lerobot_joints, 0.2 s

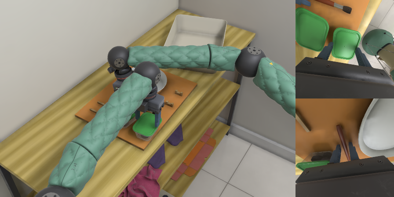R joints 94 15 -89 69 101 -103 38, 887 23 26, -23 -7 -97, 29 -96 0, 25. L joints 96 36 -84 107 97 -98 3, 728 75 82, 0 0 -100, -93 -36 0, 70. Torso joints 447. Camera 72 632 972, 56 -48 -67, -65 -76 0
{"right_j1.pos": 93.9, "right_j2.pos": 15.0, "right_j3.pos": -89.4, "right_j4.pos": 69.1, "right_j5.pos": 100.9, "right_j6.pos": -103.3, "right_j7.pos": 38.3, "right_grip.pos": 23, "left_j1.pos": 95.9, "left_j2.pos": 36.0, "left_j3.pos": -84.0, "left_j4.pos": 107.0, "left_j5.pos": 97.0, "left_j6.pos": -97.6, "left_j7.pos": 2.6, "left_grip.pos": 64, "t1.pos": 446.7}

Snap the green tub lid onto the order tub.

{"right_j1.pos": 93.9, "right_j2.pos": 15.0, "right_j3.pos": -89.5, "right_j4.pos": 69.1, "right_j5.pos": 100.8, "right_j6.pos": -103.2, "right_j7.pos": 38.4, "right_grip.pos": 23, "left_j1.pos": 95.8, "left_j2.pos": 36.1, "left_j3.pos": -84.0, "left_j4.pos": 107.2, "left_j5.pos": 97.0, "left_j6.pos": -97.5, "left_j7.pos": 2.7, "left_grip.pos": 57, "t1.pos": 446.6}
